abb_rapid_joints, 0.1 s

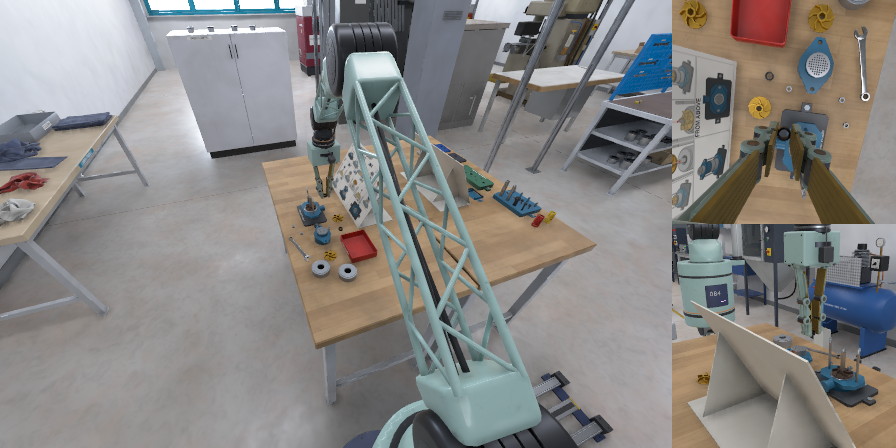R joints 6 58 69 0 52 -6, 1008 -102 175, 2 0 -100, 0 100 0, 19. Torso joints 281. Camera 59 182 858, 70 -25 -66, -34 -94 0
MoveAbsJ [6.0,57.6,69.2,0.3,52.0,-6.1], vmax, fine, tool0;
g_MoveTo 19.5;
Set_torso [280.9];

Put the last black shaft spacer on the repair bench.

MoveAbsJ [8.4,54.8,75.6,0.4,49.6,-8.5], vmax, fine, tool0;
g_MoveTo 12.8;
